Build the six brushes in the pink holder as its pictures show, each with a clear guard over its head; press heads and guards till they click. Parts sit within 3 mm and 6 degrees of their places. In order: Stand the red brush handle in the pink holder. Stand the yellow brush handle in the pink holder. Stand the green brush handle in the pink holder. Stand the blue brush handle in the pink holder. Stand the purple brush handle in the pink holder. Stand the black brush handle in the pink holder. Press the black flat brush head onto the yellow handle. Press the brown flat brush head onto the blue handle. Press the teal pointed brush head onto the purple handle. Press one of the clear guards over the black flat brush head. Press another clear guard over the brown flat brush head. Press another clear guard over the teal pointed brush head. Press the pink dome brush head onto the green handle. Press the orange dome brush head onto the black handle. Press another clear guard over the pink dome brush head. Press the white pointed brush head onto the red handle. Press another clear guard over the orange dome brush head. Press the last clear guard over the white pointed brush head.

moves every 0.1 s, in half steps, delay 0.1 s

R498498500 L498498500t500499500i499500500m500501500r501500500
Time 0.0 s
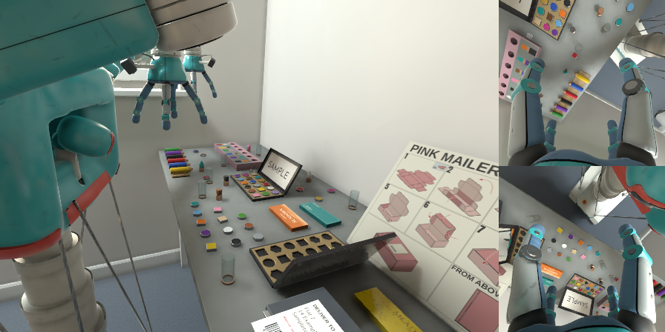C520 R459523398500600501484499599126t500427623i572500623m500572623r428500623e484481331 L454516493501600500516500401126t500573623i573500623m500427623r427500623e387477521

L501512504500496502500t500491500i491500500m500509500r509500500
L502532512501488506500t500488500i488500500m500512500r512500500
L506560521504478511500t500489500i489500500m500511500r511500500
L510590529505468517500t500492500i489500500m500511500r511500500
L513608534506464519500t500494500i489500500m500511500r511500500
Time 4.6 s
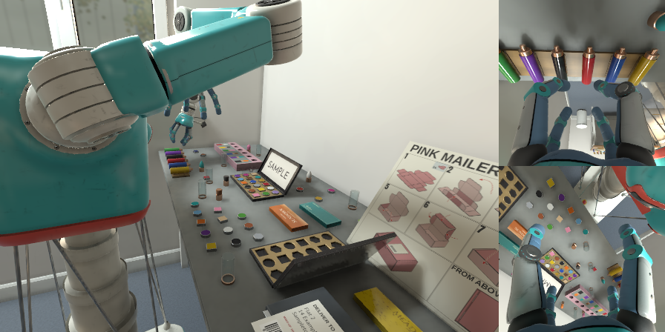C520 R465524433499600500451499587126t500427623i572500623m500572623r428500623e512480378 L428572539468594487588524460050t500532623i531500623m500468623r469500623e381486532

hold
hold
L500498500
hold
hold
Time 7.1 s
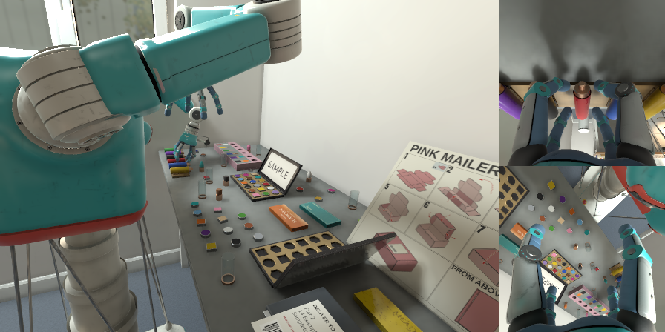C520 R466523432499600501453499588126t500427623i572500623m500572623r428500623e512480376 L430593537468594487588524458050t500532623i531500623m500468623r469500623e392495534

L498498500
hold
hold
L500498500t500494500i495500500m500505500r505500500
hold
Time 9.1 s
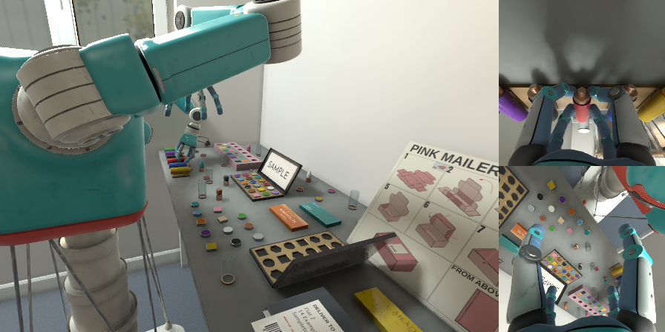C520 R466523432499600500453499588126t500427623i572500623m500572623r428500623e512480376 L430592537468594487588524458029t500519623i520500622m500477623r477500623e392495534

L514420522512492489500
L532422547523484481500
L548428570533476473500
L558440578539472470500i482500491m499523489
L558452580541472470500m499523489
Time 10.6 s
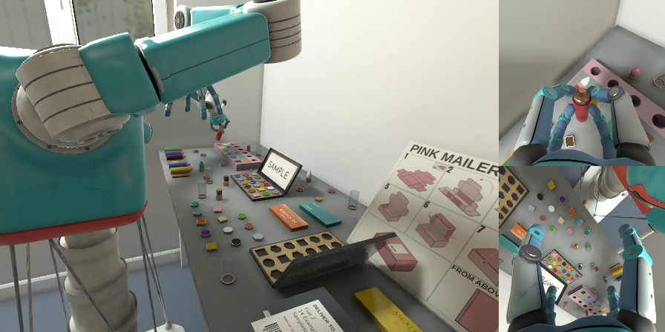C520 R465523432499600501453499588126t500427623i572500623m500572623r428500623e512480376 L471565594517569570590460518029t500519623i519500622m500477623r477500623e402493532

L548506568535476473500i482499491m497523488r523499488
L539514554528482478500i482499491m497523488r523499488
L522522530518490488500i482499491m497523488r523499488
L506526511509494494500i482499491m497523488r523499488
L498518502i482499491m497523488r523499488
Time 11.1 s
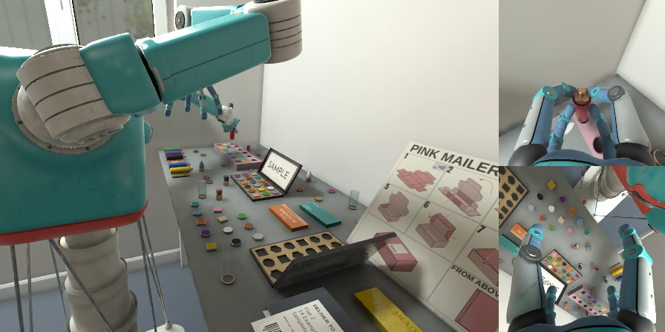C520 R466523432499600501453499588126t500427623i572500623m500572623r428500623e512480376 L483568610514544589575437519029t500519623i519500622m500477623r477500623e421512527

Li483498491m497524488r523499488
Li483498491m497524488r523498488
Li483498491m497524488r523498488
Li483498491m496524488r523498488
Li483498492m496524488r523498488
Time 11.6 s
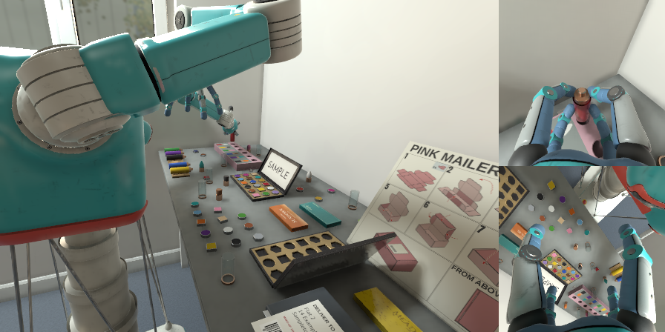C520 R466523432499600501453499588126t500427623i572500623m500572623r428500623e512480376 L483571610513542590574436519029t500519623i519500622m500477623r477500623e422515526

Lt499486494i483498492m496524488r523498488
Lt499486494i483498492m496524488r523498488
L498498500i483498492m496524488r524498488
L500512498502500500500i483498492m496524488r524498488
L503526495t499487493i483498491m496524487r523498488
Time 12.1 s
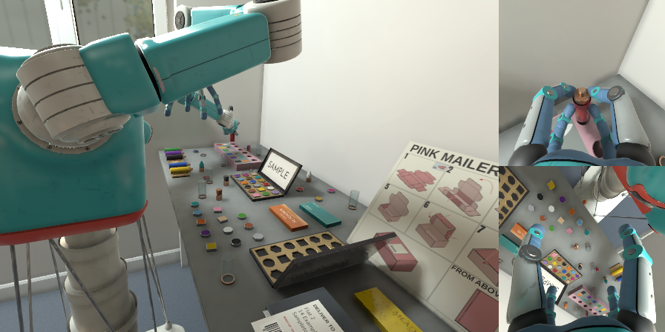C520 R466523432499600501453499588126t500427623i572500623m500572623r428500623e512480376 L483571610513542590574436519029t500519623i520500622m500477623r477500623e422515526

L502532498502500500500i483498492m496524488r523498489
L500532498i483498492m496524488r523498489
L498528498t499487494i484498492m496524488r523498489
L498524498t499487494i484498492m496524488r523498489
L498514498t499487494i484498492m496524488r523498489
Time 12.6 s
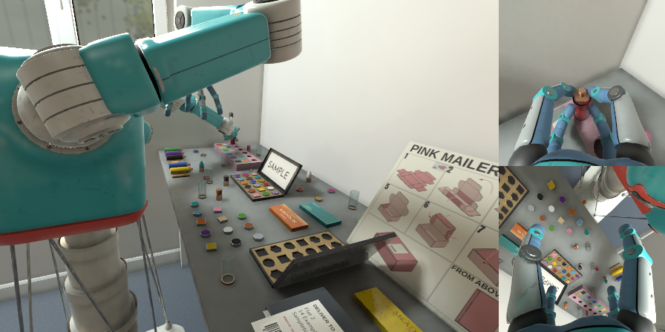C520 R466523432499600501453499588126t500427623i572500623m500572623r428500623e512480376 L483579610513541590574435519029t500519623i520500622m500477623r477500623e425523523

Lt499487494i484498492m496524487r523498488
Lt499487494i484498492m496524487r523498488
Lt499487494i484498492m496524487r523498488
L500496500t499487494i484498492m496524487r523498488
Lt499487494i484498492m496524487r523498488
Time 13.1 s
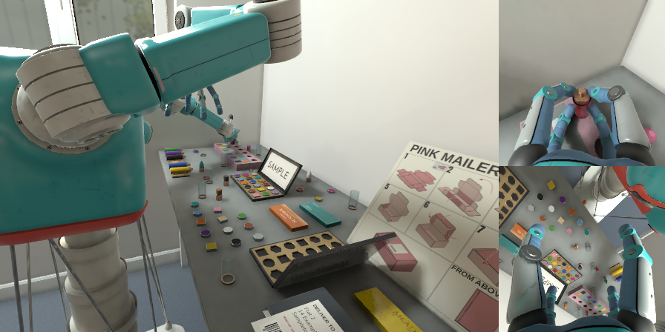C520 R466523432499600501453499588126t500427623i572500623m500572623r428500623e512480376 L483582610513541590574435519029t500519623i520500622m500477623r477500623e425525522

Lt499487494i484498492m496524487r523498488
Lt499487494i484498492m495524487r523498488
L498498498t499490496i488498495m498519492r518498492
Lt500497499i496499499m499507498r506499498
Lt500501500i501500500m500499500r499500500
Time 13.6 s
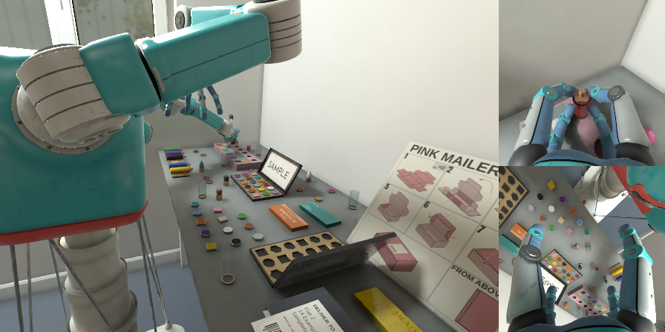C520 R466523432499600501453499588126t500427623i572500623m500572623r428500623e512480376 L484582610513541590574435519029t500519623i520500622m500477623r477500623e426526522

L498500498t500502500i502500500m500498500r498500500
Lt500503500i503500500m500496500r496500500
Lt500504500i503500500m500496500r496500500
Lt500510500i510500500m500491500r491500500
L500496500t500508500i508500500m500494500r494500500
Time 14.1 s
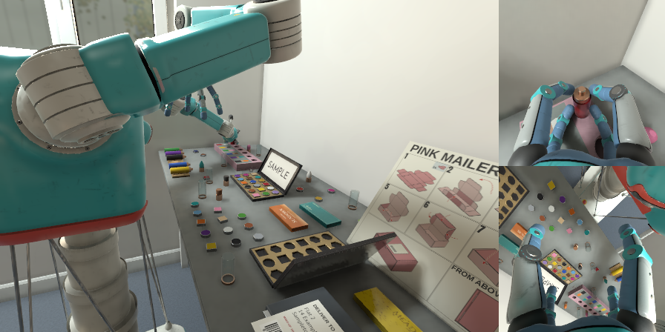C520 R466523432499600501453499588126t500427623i572500623m500572623r428500623e512480376 L483582610513541590574435519036t500524623i523500623m500474624r474500623e426526522

Lr497500500
hold
L498494498m500500499
hold
L498490500
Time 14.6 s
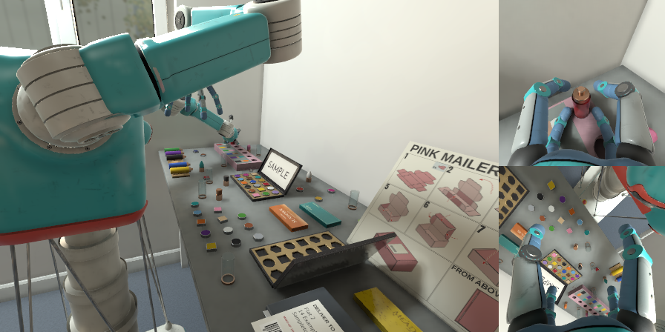C520 R466523432499600501453499588126t500427623i572500623m500572623r428500623e512480376 L483582610513541590574435519050t500532623i531500623m500468624r468500623e426526522

L498472500
L497450496500502500500
L490440480493506505500
L481444457484510513500e451400530
Re500502500 L468464429475516519500e440400528
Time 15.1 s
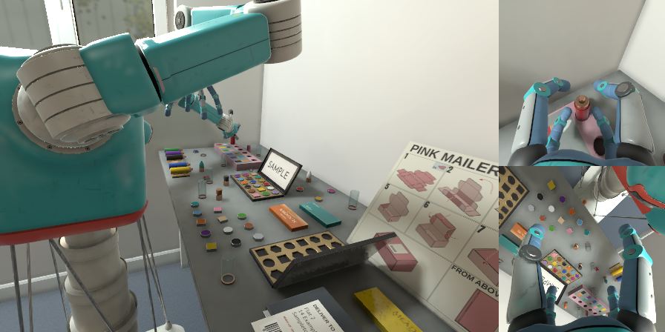C520 R466523432499600500453499588126t500427623i572500623m500572623r428500623e512480376 L483574608514543589576437518050t500532623i531500623m500468623r468500623e421515526

L459488406468522525500
L455500393463526530500
L454502389459526532500
L453502387457526533500
L453502385457528533500
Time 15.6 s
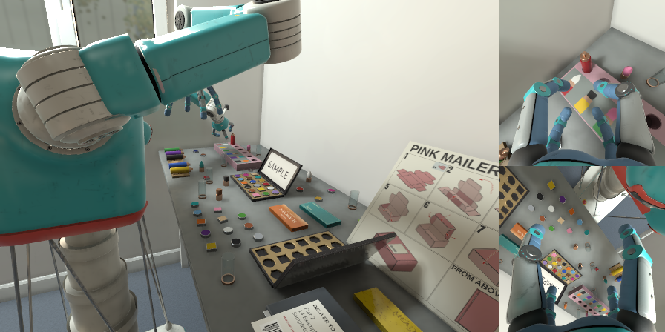C520 R466523432499600500453499588126t500427623i572500623m500572623r428500623e512481376 L472570584517570569591462516050t500532623i531500623m500468623r468500623e403493532

L453502387459528532500e461464497
L453504387459528532500e473474497
L455504384457528533500e479482498
L455504386457528533500e489490498
L456502388459528532500e495490497
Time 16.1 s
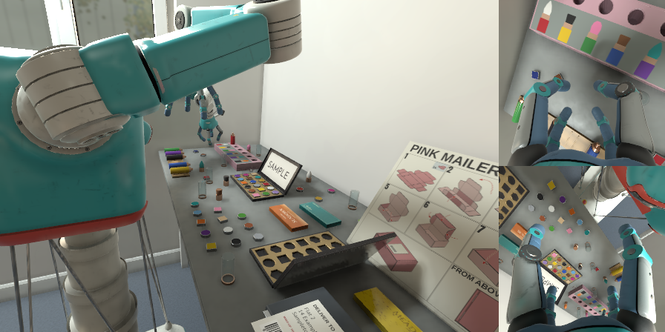C520 R466523432499600501453499588126t500427623i572500623m500572623r428500623e512480376 L459572552505594535600495498050t500532623i531500623m500468623r468500623e393485532

L455502386459526532500
L456504388459526532500
L456504390459526530500
L461506404465524527500
L468508419472520524500
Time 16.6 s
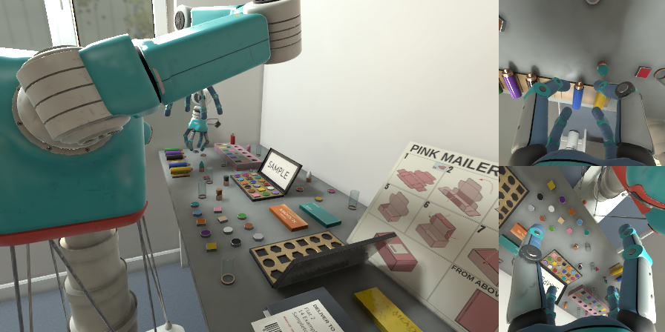C520 R466523432499600500453499588126t500427623i572500623m500572623r428500623e512481376 L446574521481598500594519470050t500532623i531500623m500468623r468500623e394484531

L479514447481512516500
L489520476489506506500
L494516491
L497508496
hold
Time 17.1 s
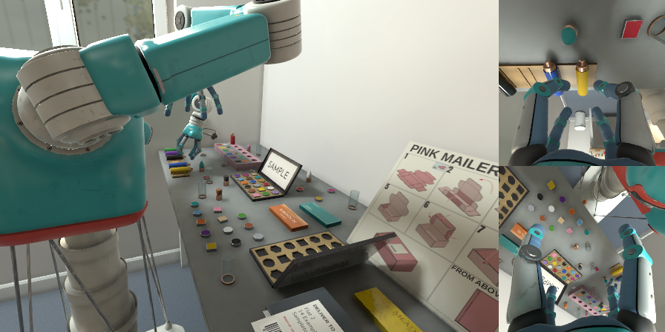C520 R466523432499600501453499588126t500427623i572500623m500572623r428500623e512481376 L441578508468594488587524457050t500532623i531500623m500468623r468500623e399488531

hold
hold
L500518500500498500500
L500538500
L498552500500498502500e528522499
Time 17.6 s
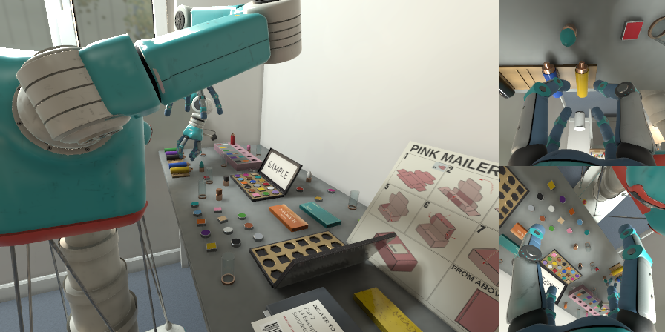C520 R465523432499600501453499588126t500427623i572500623m500572623r428500623e512481376 L441580508468594488587524457050t500532623i531500623m500468623r468500623e400489532

L498554500
L500544498500498500500
L498530498
L498514500
hold
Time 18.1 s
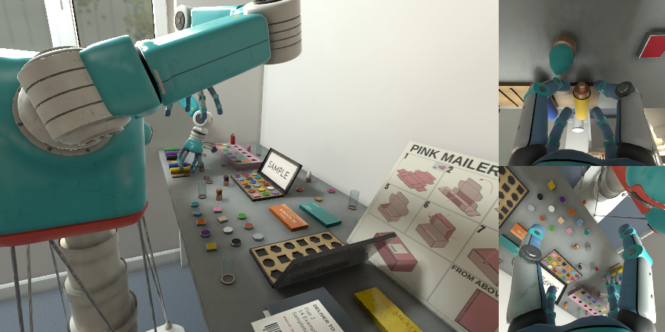C520 R466523432499600501453499588126t500427623i572500623m500572623r428500623e512481376 L441593508467594487588525459050t500532623i531500623m500468623r468500623e405495532

L500498498
hold
hold
hold
L498498498t500495500i495500500m500504500r505500500
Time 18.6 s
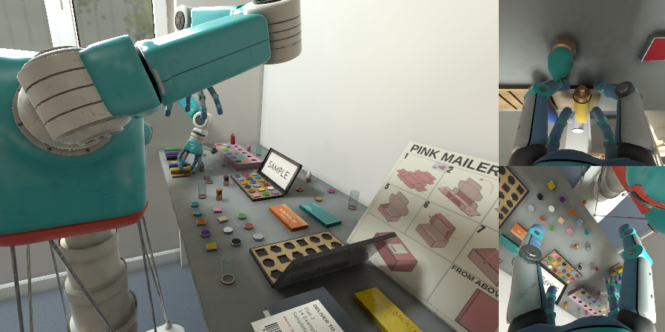C520 R466523432499600501453499588126t500427623i572500623m500572623r428500623e512481376 L441594508468594487588525459050t500532623i531500623m500468623r468500623e406495532

L498500498
Lt500495500i495500500m500504500r506500500
Lt500495500i495500500m500504500r506500500
Lt500495500i495500500m500504500r506500500
Lt500495500i495500500m500504500r506500500
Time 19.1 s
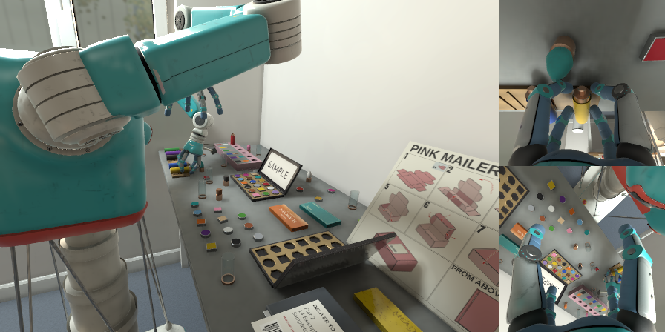C520 R466523432499600501453499588126t500427623i572500623m500572623r428500623e512481376 L441594508468594487588525459040t500526623i526500623m500473623r474500623e406496532

Lt500495500i495500500m500499500r501500500
Lt500495500i499500500m500499500
Lt500497498i494500497m500506498r508500497
Lt500492496i487500494m500514495r516500493
Lt500490495i483500493m500517494r518500492
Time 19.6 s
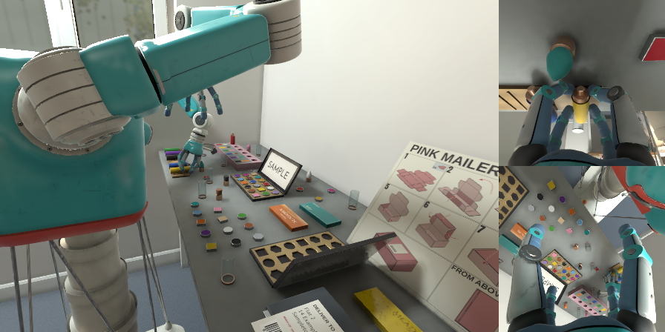C520 R466523432499600501453499588126t500427623i572500623m500572623r428500623e511481376 L441594508468594487588525459033t500520624i523500623m500473623r477500624e406496532

Lm500515495
Li485500494
L500494500
L500474500m500515494
L500450500502500498500r516500493
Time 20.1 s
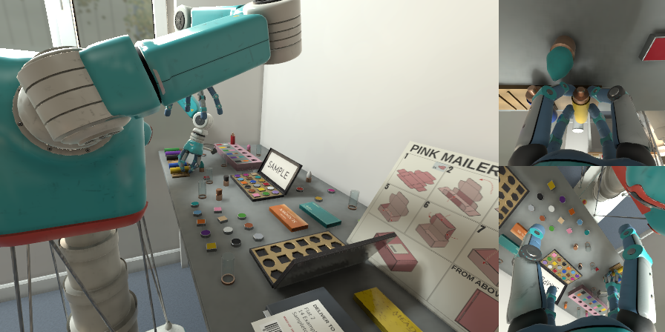C520 R466523432499600501453499588126t500427623i572500623m500572623r428500623e511481376 L441594508467594487588525459031t500519623i521500623m500475623r478500623e406496532

L504428509505496495500
L513414524511492492500
L526408550521486484500
L536408570530480478500e458452492
L545416585535476473500e466462492
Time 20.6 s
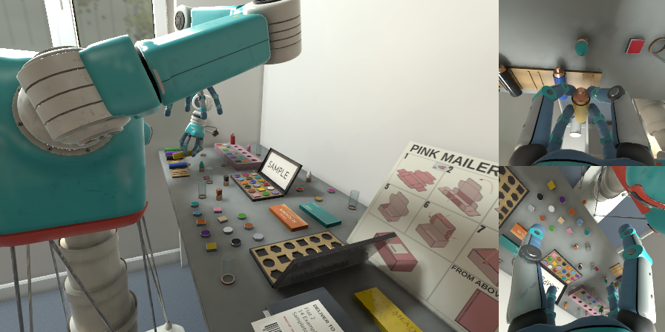C520 R466523432499600501453499588126t500427623i572500623m500572623r428500623e511481376 L444575514475597494592521466030t500519623i521500623m500475623r479500623e396486531

L548430590539474470500t500491495i485500493m500516493r517500493e474472493
L551452596541474470500t500491496i486500494m500515494r516500494e489482494
L552472600541472468500i485500493m500516493r517500493
L554492601543472467500t500489495i483500492m500518492r519500491
L552506600543472467500t500488494i481500490m500520490r521500489
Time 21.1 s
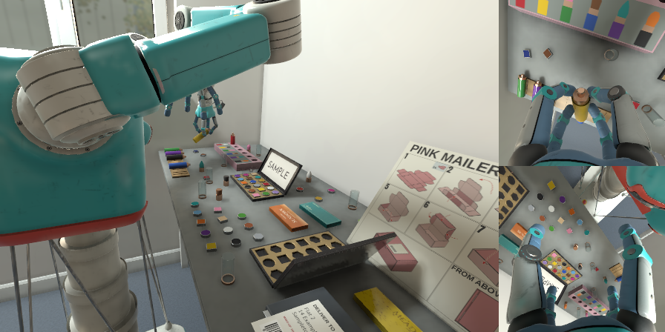C520 R466523432499600501453499588126t500427623i572500623m500572623r428500623e512481376 L459559540501597526600501495030t500519622i521500623m500475623r479500623e391479530

L554512600543472467500t500487494i480500490m499521490r522500489
L554512600543472467500i481500490
L554514600544472467500t500488494i481500491m499521490e561532498
L556514599544472467500e568542495
L556514599543472467500e574556492
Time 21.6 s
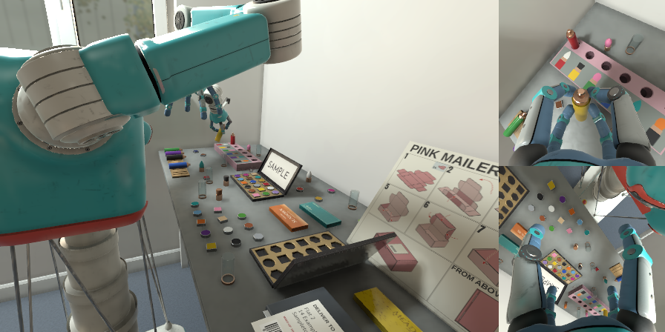C520 R466523432499600501453499588126t500427623i572500623m500572623r428500623e512480376 L474561569515576563594468516029t500518622i520500622m500476623r478500623e402485530

L554516598543474467500e577574489
L547518585537478472500e574578484
Re500498500 L537524566530482478500e567580479
L522528539520488486500
L507532515i482500491m499521490r523500488
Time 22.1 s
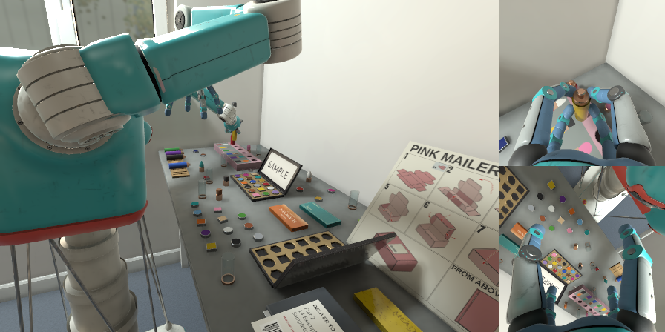C520 R466523432499600501453499588126t500427623i572500623m500572623r428500623e511480376 L488565594514545588576438519029t500518622i520500622m500476623r478500623e422503526

L501520504502498498500m499521490
Lm498521490
Lm498521490
Lm498521490
Lm498521490
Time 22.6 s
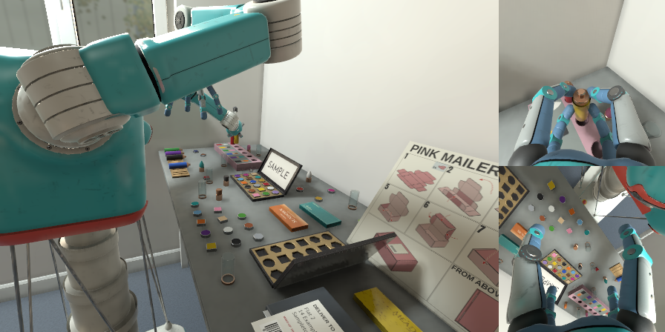C520 R466523432499600501453499588126t500427623i572500623m500572623r428500623e512480376 L489570596513541590574436519029t500518622i520500622m500476623r478500623e425509524

L498498498m498521490
Lm498521490
Lm498521490
L498498498m498521490
L500508498498500498500m498521489
L500520500494500499500m498521489
L500524500m497521489
L500524498m497521490
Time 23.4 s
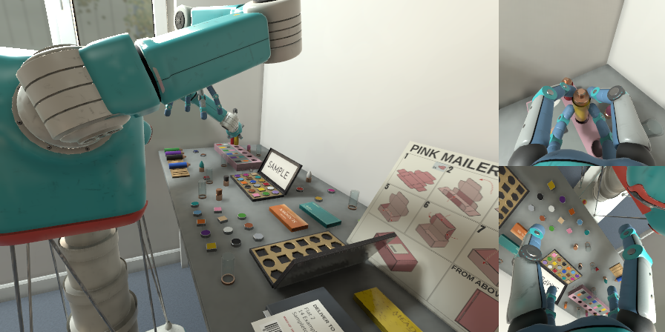C520 R466523432499600501453499588126t500427623i572500623m500572623r428500623e512480376 L489573596513543589574436520029t500518622i520500622m500476623r478500623e425511524

L498524498t500490496i485501494m497518492r520501491
L498524498t500493497i489501496m497515494r517501493
L498522498m497515494r517501492
L500516500m497515493r518501491
L498508500m497515493r518501491
